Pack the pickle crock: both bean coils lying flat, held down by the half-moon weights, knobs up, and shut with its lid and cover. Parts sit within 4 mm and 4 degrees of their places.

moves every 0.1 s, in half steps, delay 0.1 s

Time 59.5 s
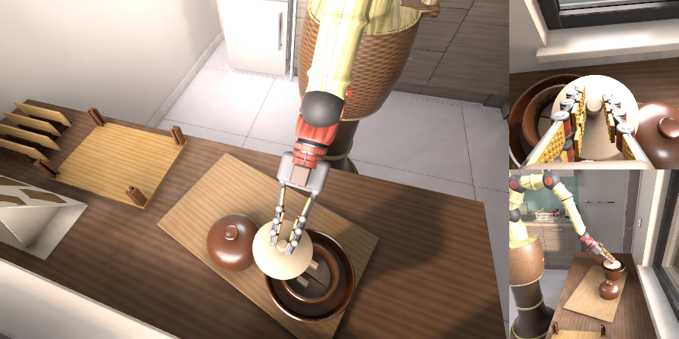C554 R511630296472567431407500537023e548490391

R563510464497488499500
R540508477499492498500
R518504491
hold
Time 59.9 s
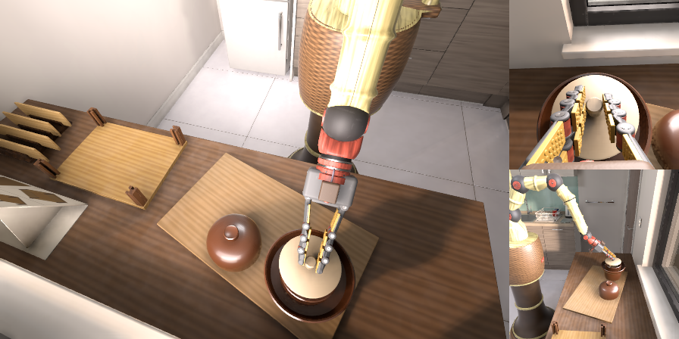C554 R523633289477567430405500531023e554494386

R500494504
R500494504
R499498503
R499510503498500501500
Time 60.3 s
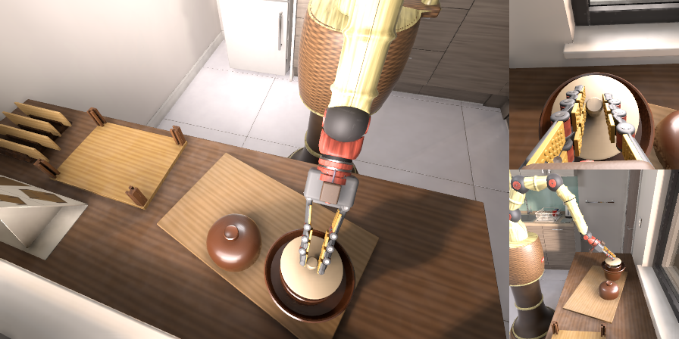C554 R523633289478567430405500530023e554494386

R498522501
R499526503
R498518501500500500521
R500506504
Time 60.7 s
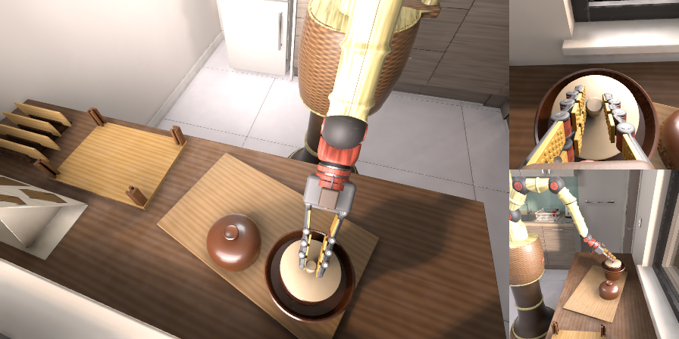C554 R523638288478567429405500530023e553498384

R500498504
hold
hold
hold
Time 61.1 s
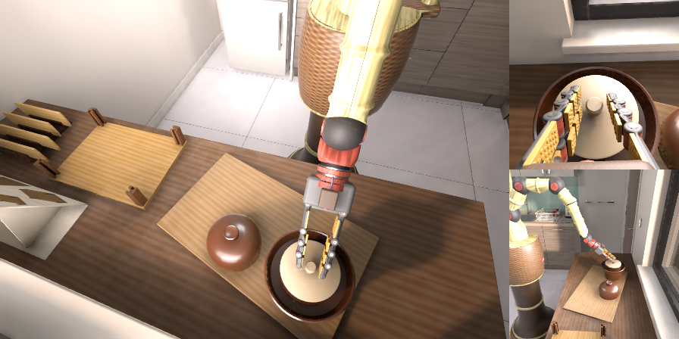C554 R523638289478567429405500530043e553499384

hold
hold
hold
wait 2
R498498505
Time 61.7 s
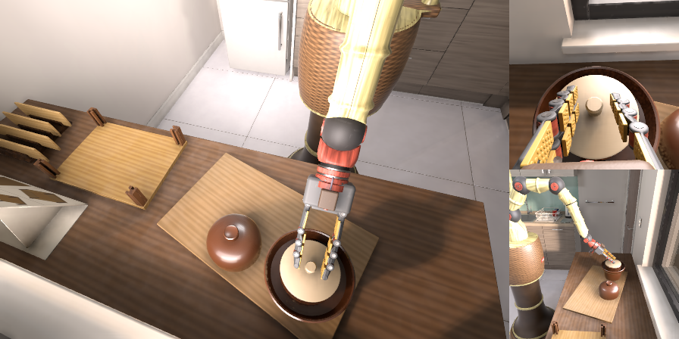C554 R523639288478567429405500530044e553499384

hold
hold
hold
R500474511
R497452520500500500521
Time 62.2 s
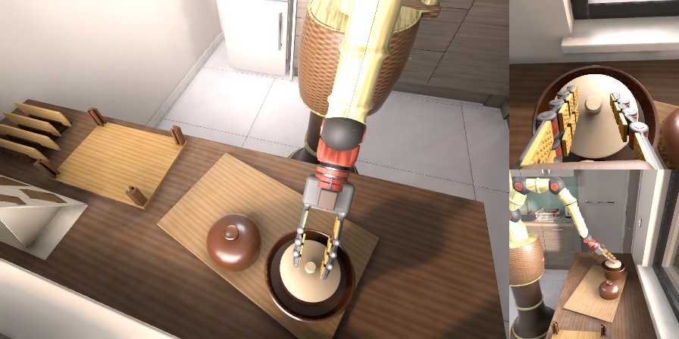C554 R523639289478567429405500530044e553499384

R483436537498504501500
R463440554500508500500
R443468568500512500500
R428502574500514500500
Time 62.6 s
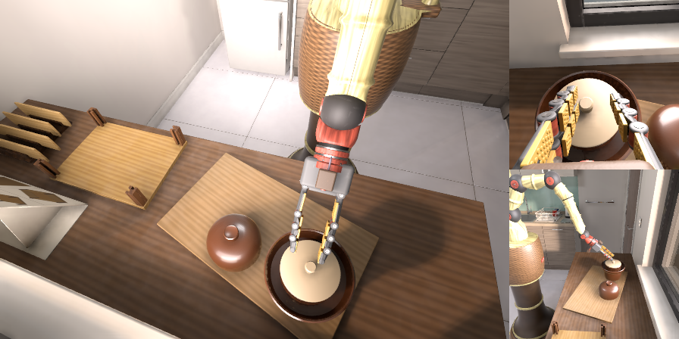C554 R520629296476567430406500533044e553489391

R424534578502516499500
R425544575500516500500
R427548577500518500500
R430548578500518500500
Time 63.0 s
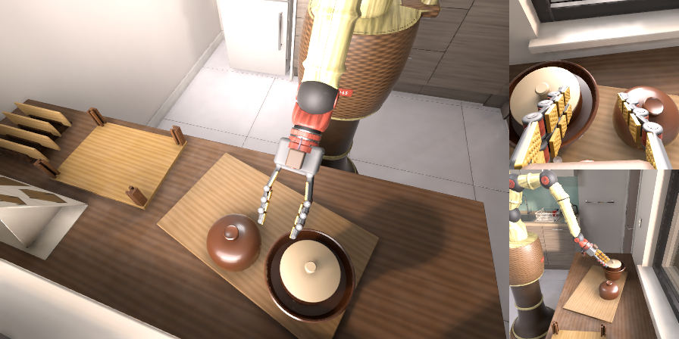C554 R505633310469567433409500542065e545490395

R435544574501516502500
R441540567501514502500
R455530550501512502500
R468520534500510500500
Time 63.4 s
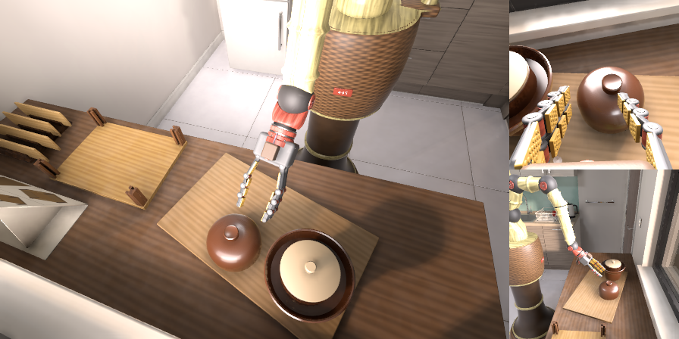C554 R490644326461567437415500553065e534498398

R485508517
R497500508
hold
hold
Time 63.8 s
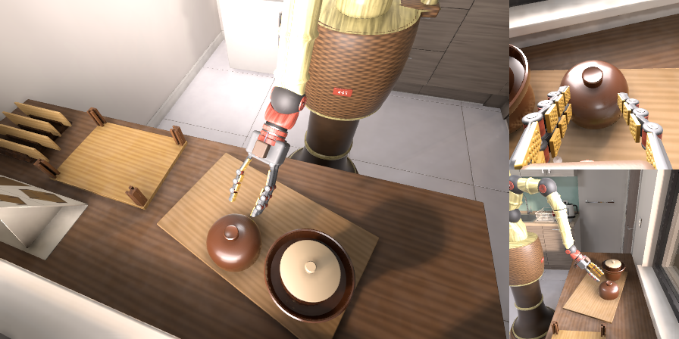C554 R487646329459567438417500555065e532499398

hold
hold
R503498501
R504498499
hold
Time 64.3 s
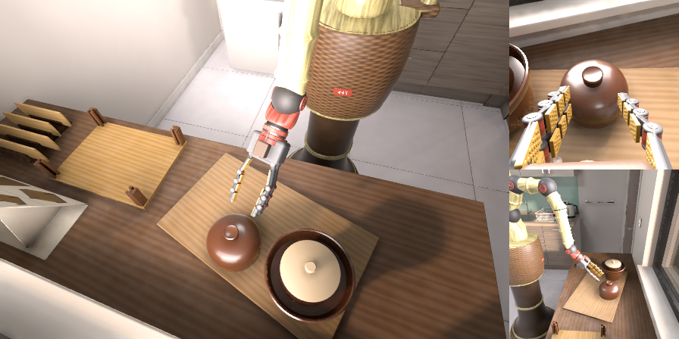C554 R487646329459567438417500555065e533499398

R503496501
hold
hold
R490500487
R480504471
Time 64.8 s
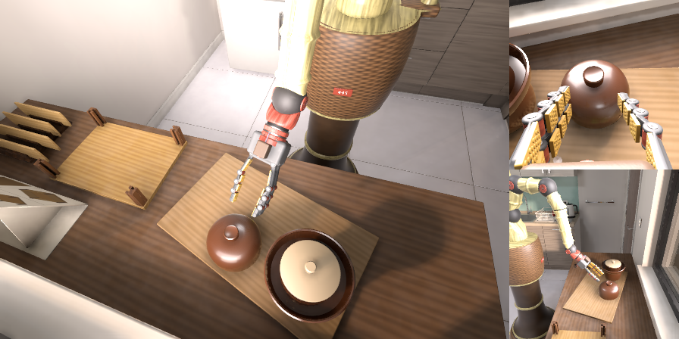C554 R488646329459567438417500555065e533499398

R469508454
R465510450
R469512454
R478514468
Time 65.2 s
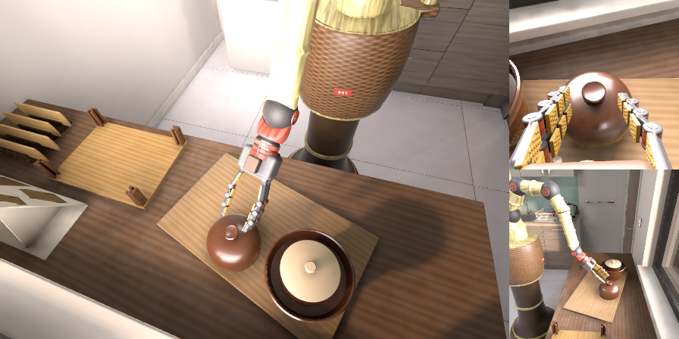C554 R481649319459567439417500555065e531504394

R485514478
R490514485
R494508491
hold
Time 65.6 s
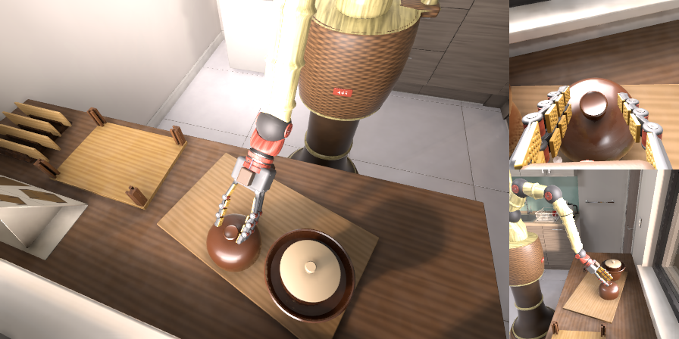C554 R478653314459567438417500556065e529509392

hold
R503494501500500500460
R501496502500500500460
R501496502500500500460
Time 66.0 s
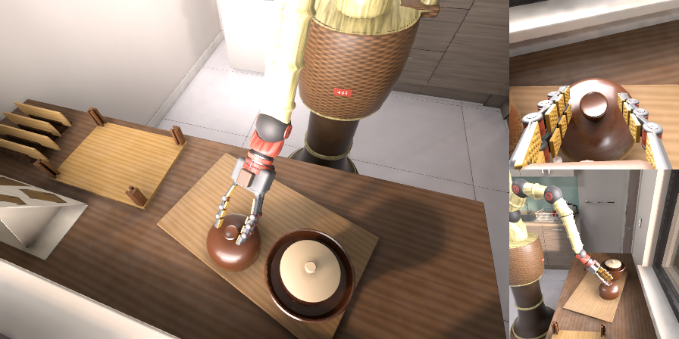C554 R478653314459567438417500555065e529510391

hold
hold
R503496501501500502460
R503496501501500502460
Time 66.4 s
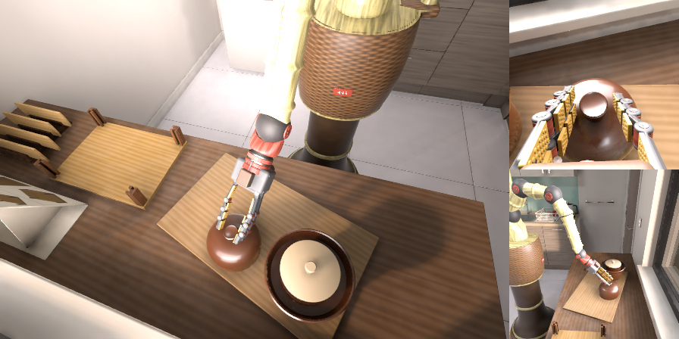C554 R477653314459567439417500556048e528509391

R503496501500500500460
R501496502500500500490
R501496502500500500490
R501496502500500500490
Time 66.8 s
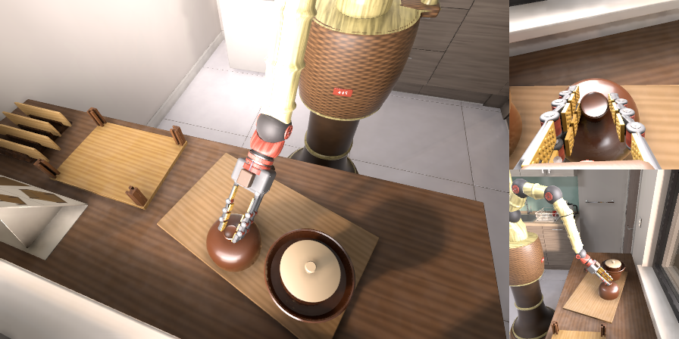C554 R478653314459567439417499555039e529509391

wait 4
R501476502
R501452502
R499418498498500501500
R503396501
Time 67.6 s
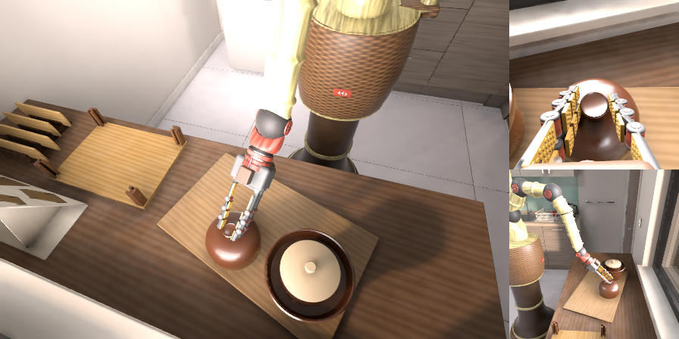C554 R478648314459568439417500555039e529506392

R510384498498498501500
R518384491498496501500
R535394480498494501500
R552404468498492501500
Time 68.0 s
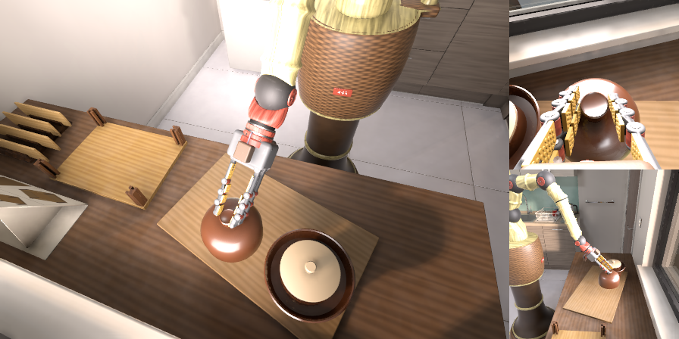C554 R480626313460568438416500554039e535490399

R572422458498488501500
R584438451498484501500
R592452450498482501500
R593460448498482501500
